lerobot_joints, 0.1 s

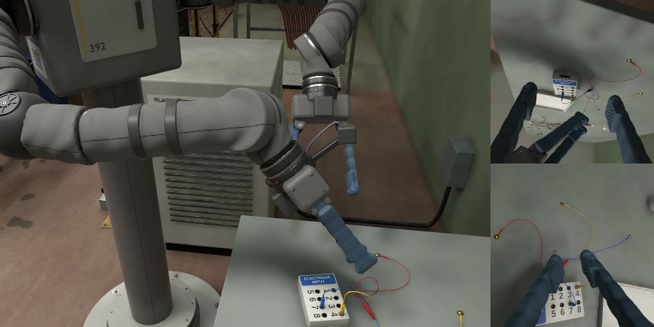R joints 73 10 -72 64 -146 67 -30, 769 51 110, 58 34 -74, 79 -47 39, 23. L joints 92 47 -101 107 -126 51 -162, 628 120 121, 51 -40 -76, 63 78 0, 91. Camera 1034 -351 553, -68 51 -53, 60 80 -1
{"right_j1.pos": 73.3, "right_j2.pos": 9.6, "right_j3.pos": -71.5, "right_j4.pos": 64.4, "right_j5.pos": -146.2, "right_j6.pos": 67.1, "right_j7.pos": -30.0, "right_grip.pos": 19, "left_j1.pos": 91.6, "left_j2.pos": 47.3, "left_j3.pos": -100.9, "left_j4.pos": 107.4, "left_j5.pos": -125.6, "left_j6.pos": 51.2, "left_j7.pos": -162.1, "left_grip.pos": 73}

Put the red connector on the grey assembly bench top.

{"right_j1.pos": 74.5, "right_j2.pos": 7.4, "right_j3.pos": -74.8, "right_j4.pos": 62.1, "right_j5.pos": -149.1, "right_j6.pos": 67.2, "right_j7.pos": -13.9, "right_grip.pos": 17, "left_j1.pos": 94.8, "left_j2.pos": 56.9, "left_j3.pos": -101.1, "left_j4.pos": 113.6, "left_j5.pos": -120.7, "left_j6.pos": 52.0, "left_j7.pos": -168.2, "left_grip.pos": 79}
